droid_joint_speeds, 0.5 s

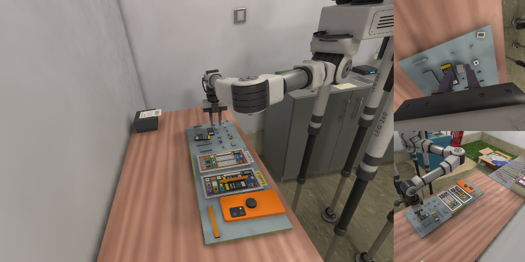R joints -30 92 99 120 92 82 7, 605 -207 46, 0 0 -100, -99 12 0, 28. Torso joints 686. Base. Camera 750 642 544, -5 -85 -53, -99 12 -11

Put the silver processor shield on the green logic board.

[0.00, -0.05, 0.04, 0.00, 0.06, 0.00, 0.06, 0.75, 0.002, 0.000, 0.000, 0.000]
